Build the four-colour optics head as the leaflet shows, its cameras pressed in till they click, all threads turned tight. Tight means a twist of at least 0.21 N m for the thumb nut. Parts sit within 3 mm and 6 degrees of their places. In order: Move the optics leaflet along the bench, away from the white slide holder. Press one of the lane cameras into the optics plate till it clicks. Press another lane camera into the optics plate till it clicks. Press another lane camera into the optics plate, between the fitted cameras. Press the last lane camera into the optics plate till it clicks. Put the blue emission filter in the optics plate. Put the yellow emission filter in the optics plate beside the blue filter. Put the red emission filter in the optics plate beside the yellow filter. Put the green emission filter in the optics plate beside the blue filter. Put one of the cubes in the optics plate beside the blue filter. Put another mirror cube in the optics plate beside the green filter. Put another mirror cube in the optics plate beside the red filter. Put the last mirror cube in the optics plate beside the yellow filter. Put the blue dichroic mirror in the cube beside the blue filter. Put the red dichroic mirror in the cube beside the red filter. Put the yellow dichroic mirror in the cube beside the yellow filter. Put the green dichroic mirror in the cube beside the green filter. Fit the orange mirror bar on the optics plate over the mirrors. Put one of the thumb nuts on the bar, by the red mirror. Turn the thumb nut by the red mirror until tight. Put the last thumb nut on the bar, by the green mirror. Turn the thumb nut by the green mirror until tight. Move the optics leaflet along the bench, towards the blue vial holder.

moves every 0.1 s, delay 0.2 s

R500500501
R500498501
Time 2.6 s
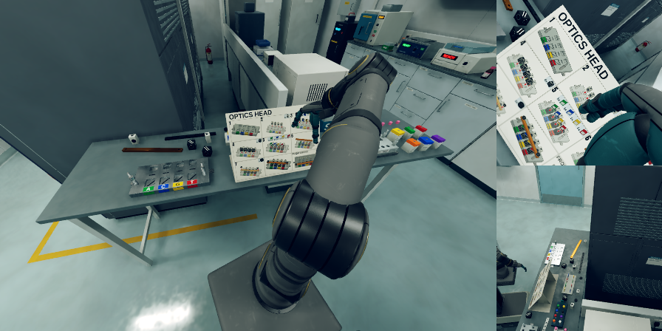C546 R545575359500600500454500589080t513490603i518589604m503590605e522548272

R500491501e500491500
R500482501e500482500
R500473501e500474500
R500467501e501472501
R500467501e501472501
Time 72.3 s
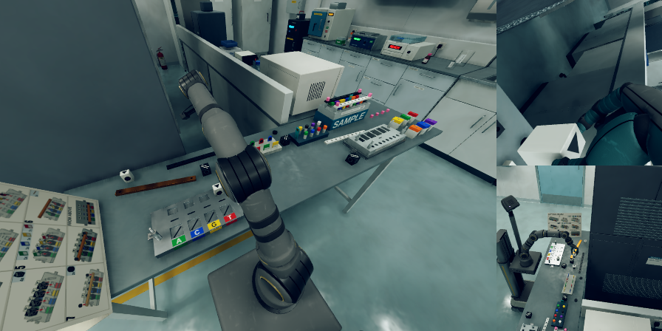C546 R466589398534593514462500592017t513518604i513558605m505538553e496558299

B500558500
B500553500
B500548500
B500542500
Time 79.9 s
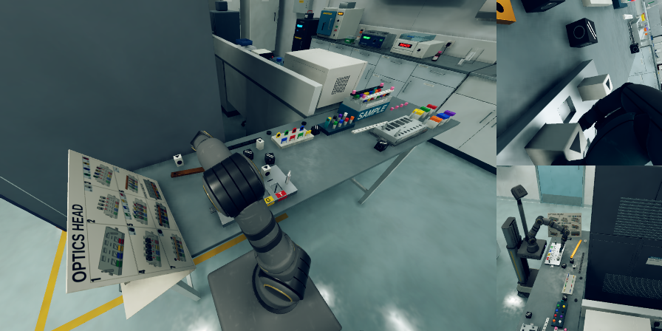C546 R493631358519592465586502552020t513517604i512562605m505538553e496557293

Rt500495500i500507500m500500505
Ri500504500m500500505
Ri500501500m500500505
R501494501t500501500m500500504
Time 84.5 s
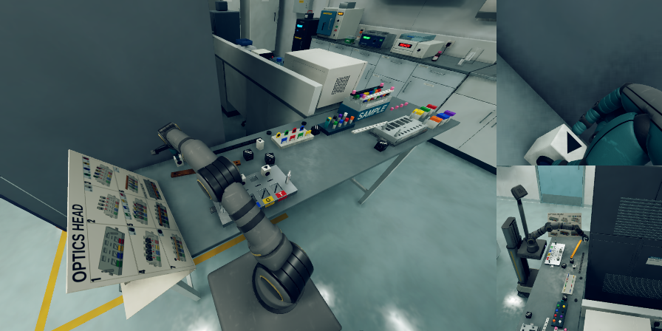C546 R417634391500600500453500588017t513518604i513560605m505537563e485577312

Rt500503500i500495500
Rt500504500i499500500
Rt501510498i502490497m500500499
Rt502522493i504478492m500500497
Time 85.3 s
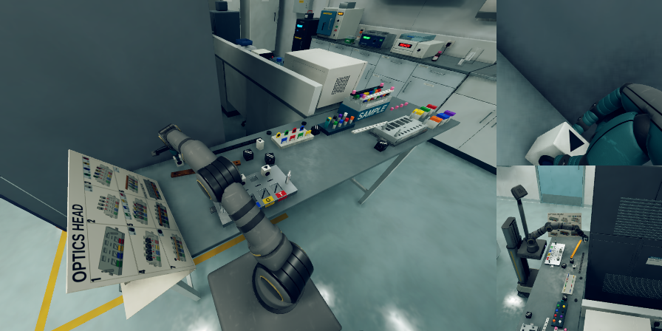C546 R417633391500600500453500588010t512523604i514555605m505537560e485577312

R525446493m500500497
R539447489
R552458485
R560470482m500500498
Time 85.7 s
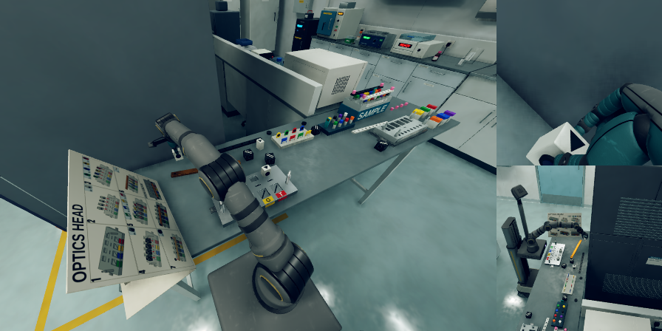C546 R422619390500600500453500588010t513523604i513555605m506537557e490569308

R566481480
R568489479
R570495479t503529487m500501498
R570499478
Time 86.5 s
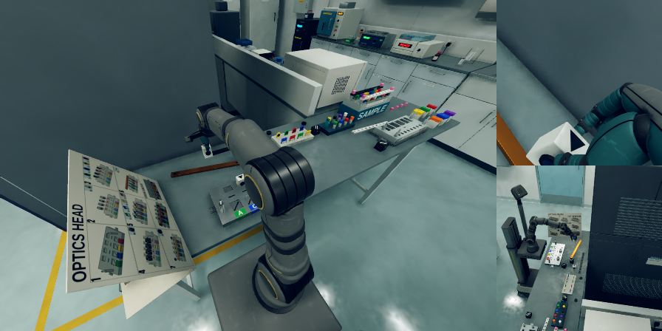C546 R464608377499600500453499588010t513523604i513555605m506538553e517549286

R569507479
R568512480
R563522481
R556533483500500499500
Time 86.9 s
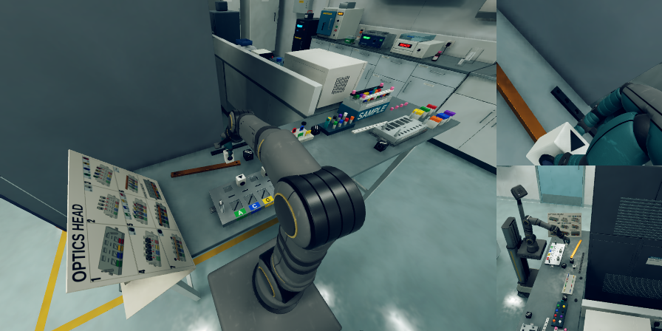C546 R489610370499600500453499588010t513523604i513555605m506538553e526548274

R542540487
R526540492
R512531497499501499500
R504519500
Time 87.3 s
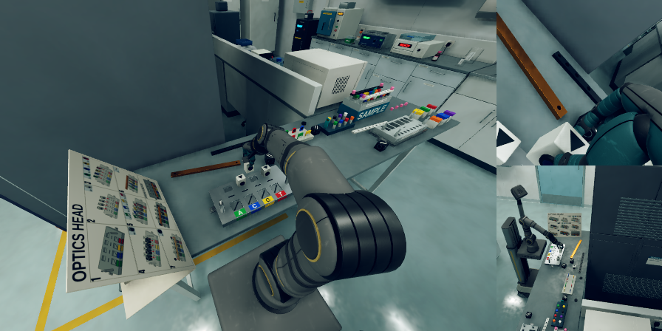C546 R505621365500600501453499588010t513523604i513555605m506538553e530548270

hold
hold
hold
hold
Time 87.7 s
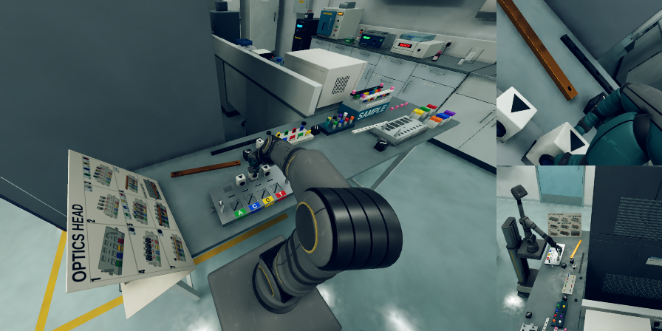C546 R506626365500600500454500589010t513523604i513555605m506538553e529548272

hold
hold
R500500501
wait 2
R500500501500499500500
R501502502501498501500
R502503502
R501504501501498501500t502529487
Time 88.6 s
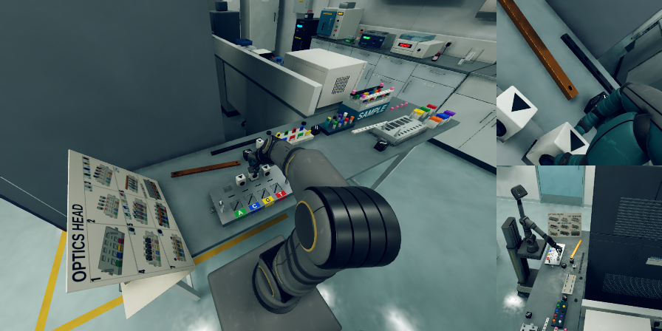C546 R506626365500600500453500588010t513523604i513555605m506538553e529548272

R500504500
R500504500
R500504501
R500504501
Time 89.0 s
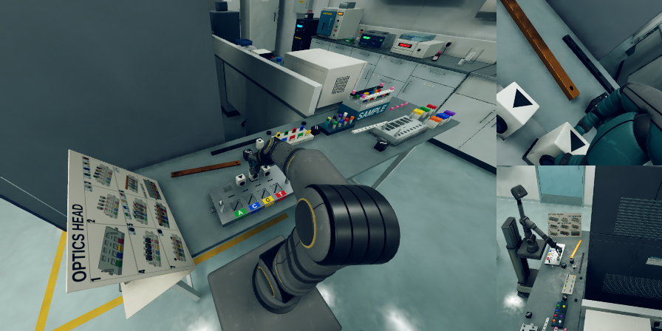C546 R506628365499600501451499587010t512523604i513555605m506538553e529548273

R500505501
R500505500
R501507501
R500507501
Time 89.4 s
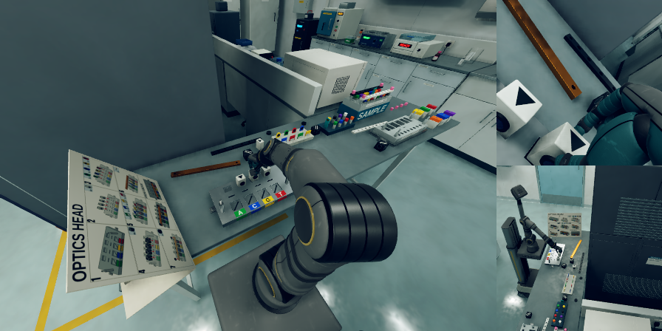C546 R506629365499600501451499587010t512523604i513555605m506538553e529548273

R500507501
R500507501
R500508501
R500510501
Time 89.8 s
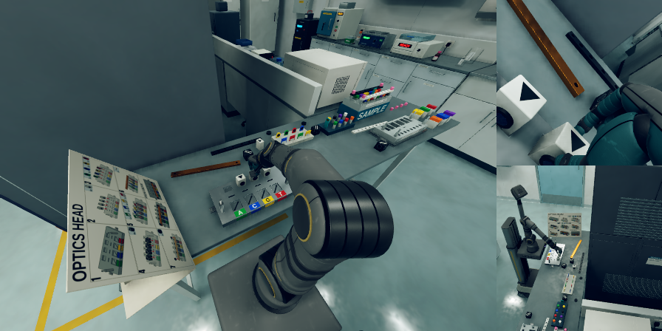C546 R506631366499600501452498587010t512523604i513555605m506538553e528548275

R500512500
R500513500
R500500502500500500500
hold
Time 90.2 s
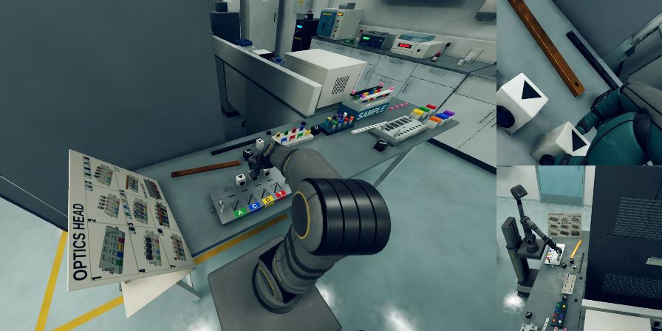C546 R506632366499600502452498587011t513522604i513554604m506538553e528548276

R500499501
hold
hold
hold
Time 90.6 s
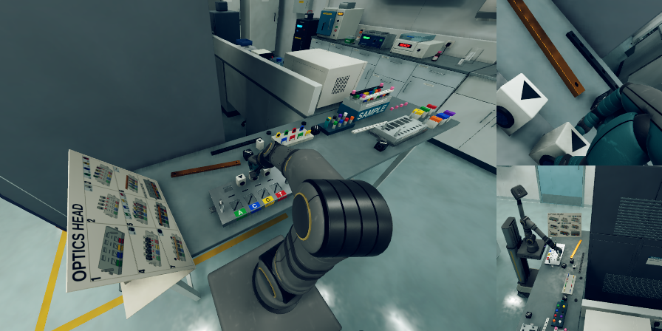C546 R506631365499600502452498587011t513522604i513554604m506538553e529548274

R500501501499500500500t503529489i505473488
R500500501t501515496i502486496
Rt500499500i500499500
Ri500501500
R501500500t500499500i500502500
Rt500499500i500502500
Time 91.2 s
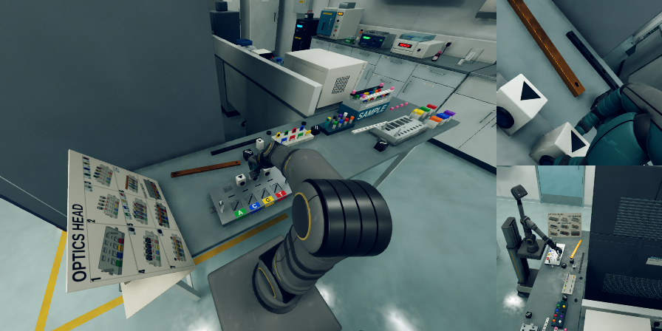C546 R506631365499600501452499587014t513519604i513556605m506538553e528548275

Rt500497500i500503500
R500500501t500496500i500506500m500499504
Ri500506500m500500505
Rt500498500i500504500m500500505
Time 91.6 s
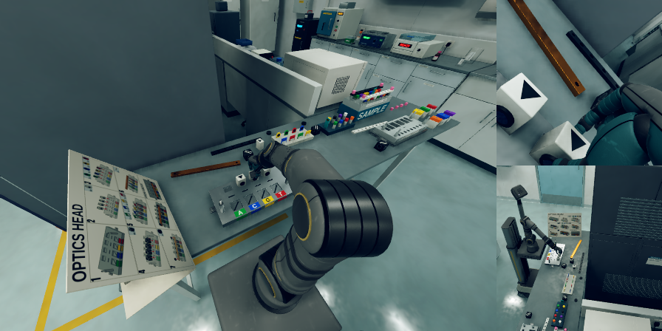C546 R507631365499600501452499587018t512517604i513559605m506537554e529548274

R500495501i500501500m500500505
R500486500m500499504
R501477505m500499504
R502471512
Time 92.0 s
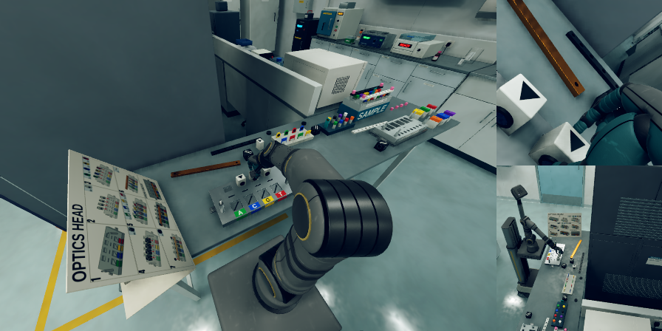C546 R506630365499600501452499587021t512516604i513563605m506537560e529548274

R504472526
R506477541
R508484554
R509490561500501500500
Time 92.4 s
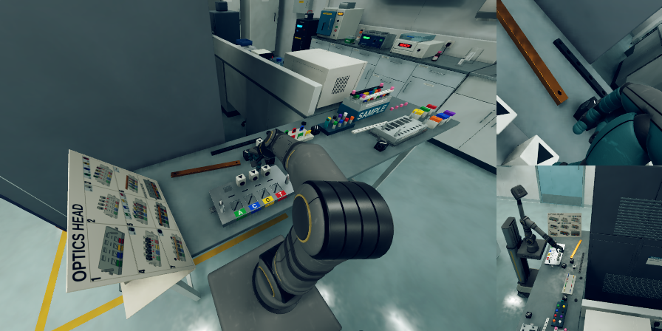C546 R507621372499600501452499587021t512515604i513562605m506536562e527548277

R510494563t500494500i500507500
R510497563
R510500564
R510502564
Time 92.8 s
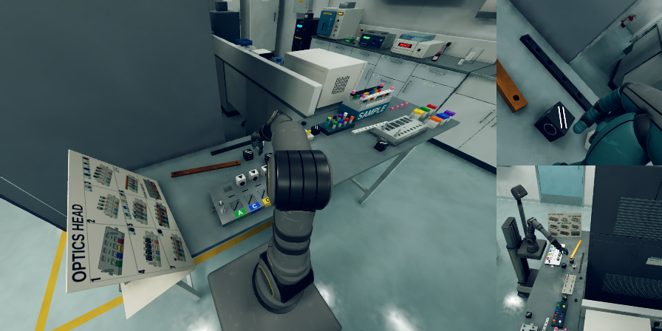C546 R510618392499600500452500588027t512512604i512567605m506536562e518551295

R510505563500501499500
R510507561
R508510552
R506514539
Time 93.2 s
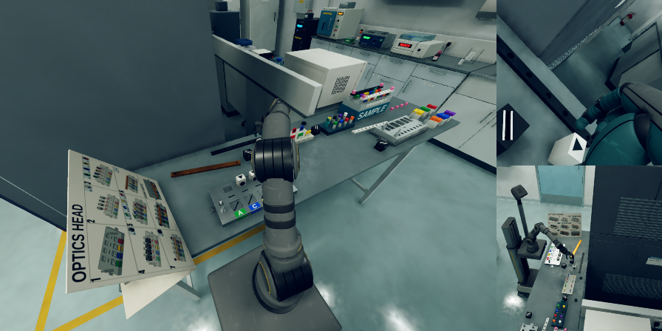C546 R513619413500600499453501588030t512510604i512569605m506536562e515563315

R504513525
hold
hold
hold
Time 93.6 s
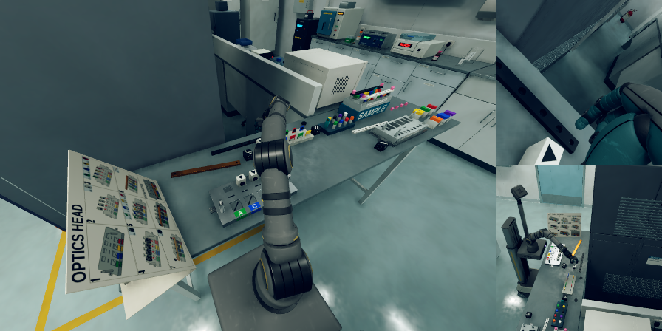C546 R515623423500600499453501588030t512510604i512569605m506536562e517572325

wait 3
R501500500
hold
hold
R501503500500498500500
R502507500500494500500
R502512500500491501500
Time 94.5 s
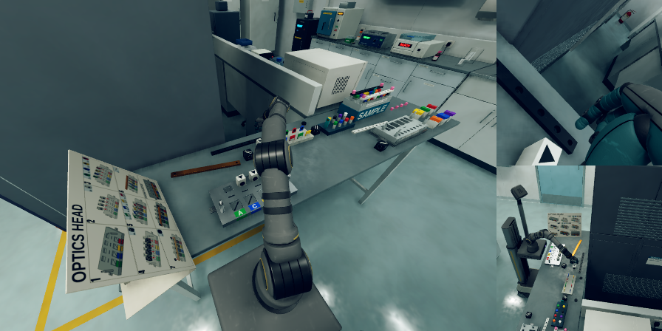C546 R515623423500600500453500588030t512510604i512569605m506536562e517572325

R502516500500488501500
R501518500500490501500
R501519500500493500500t500504500i500497500
R501518500t500506500i500495500
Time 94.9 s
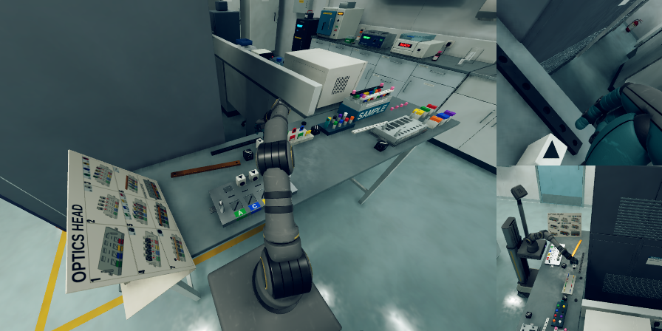C546 R515627423500600500444500583030t512510604i513569605m506536562e519575327

R500516500i500495500
R500511500t500504500i500495500
Rt500504500i500495500
R500502500
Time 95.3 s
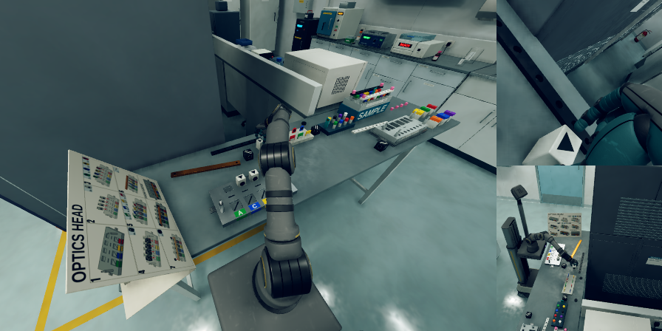C546 R516633423500600500441500580023t512515604i513565605m506536562e520576328

Rt500503500i500496500
Rt500500501i500501500
Rt501510498i501489498m500500499
Rt502522494i503478493m500500497
Rt504531488i505469488
R500494500500501500500t503529489m500500497
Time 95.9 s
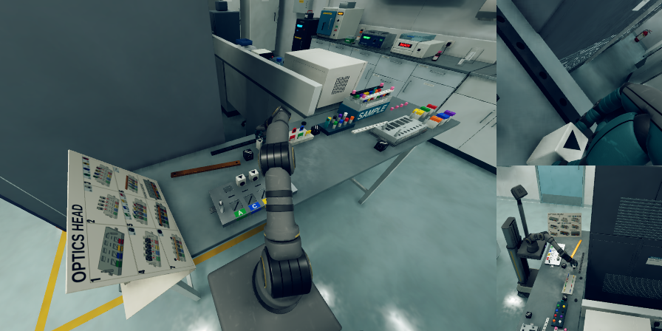C546 R515634423500600500441500580017t513518604i512560605m506536562e520576328

R500483500500503500500t503531489i505469488m500500497
R499469499500507500500t502530489
R498457497500513500500m500500497
R497448494500518500500t503531488
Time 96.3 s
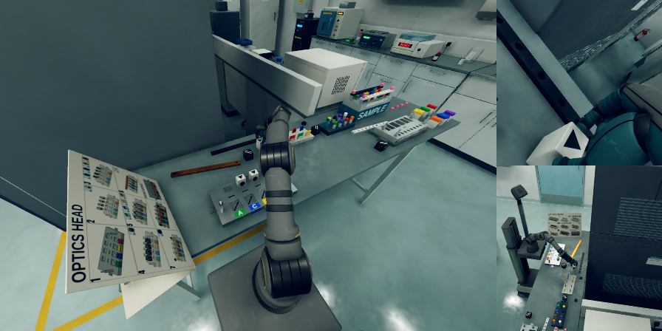C546 R516631423500600500442500582016t513519604i513559605m506536558e520575327

R495444490500522500500
R493443484500524500500m500500497
R489446478500524500500
R486451471500524500500
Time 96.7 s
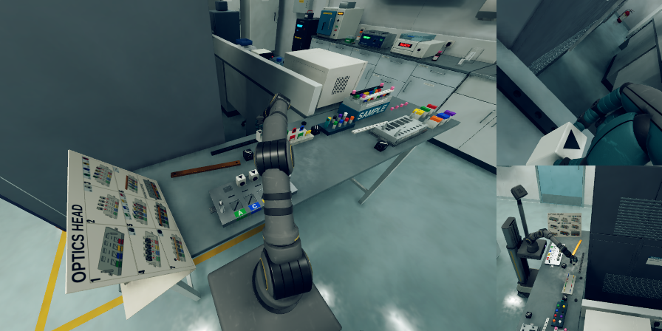C546 R514615421500600500460500592016t512519604i515559605m506536556e515567320

R482457464500524500500
R479465458500524500500t505531488m500501499
R476474452500524500500e486475447
R474483449500524499500
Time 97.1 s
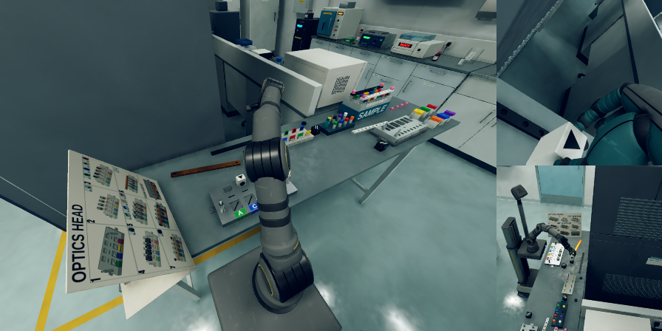C546 R509597410499600500490499600016t512519604i515559605m506537553e509558306

R473490447499524499500
R473496447499524500500
R474499447499524500500
R473502446499524500500t506531488i503470487
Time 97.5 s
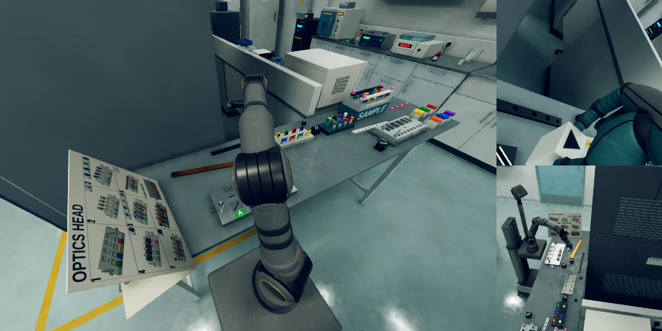C546 R501593395500600501514499599016t512519604i515559605m506537553e509551288

R473503447499524499500
R474506448500524499500
R474510448500524499500
R475517450500524499500
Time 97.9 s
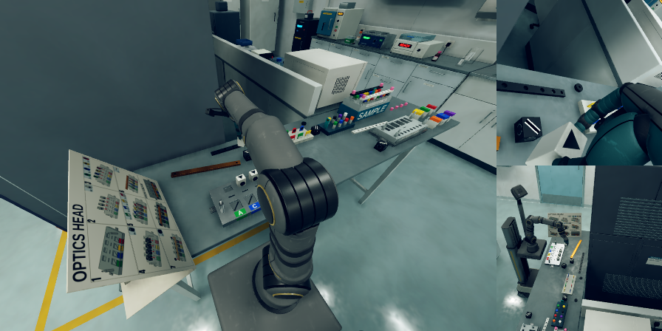C546 R491594375499600500544500590016t515519604i513559605m506537553e523548282

R476525453499524499500
R479535458499524499500
R482544465499524499500
R487549474499524499500t501531488
